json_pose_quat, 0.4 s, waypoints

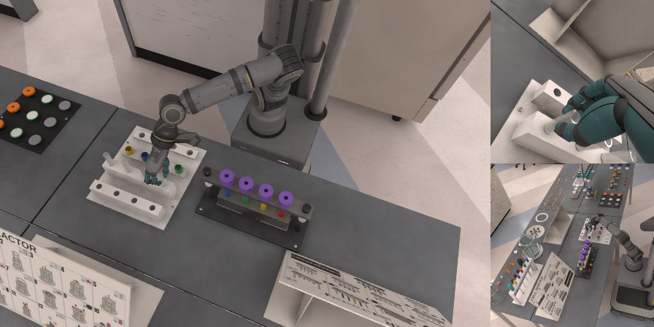R 484 -174 111, -1 0 -100, 97 -23 -1, 12, tips 15 31 104, 19 54 104, 3 55 103. Base. Camera 830 205 990, -47 -17 -86, -38 93 2
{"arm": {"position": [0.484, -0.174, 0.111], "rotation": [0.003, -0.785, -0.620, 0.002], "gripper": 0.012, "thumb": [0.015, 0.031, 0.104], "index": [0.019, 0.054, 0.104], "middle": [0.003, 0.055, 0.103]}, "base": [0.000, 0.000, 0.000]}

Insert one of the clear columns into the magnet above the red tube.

{"arm": {"position": [0.485, -0.173, 0.117], "gripper": 0.000, "thumb": [0.015, 0.035, 0.103], "index": [0.019, 0.051, 0.103], "middle": [0.003, 0.052, 0.103]}}
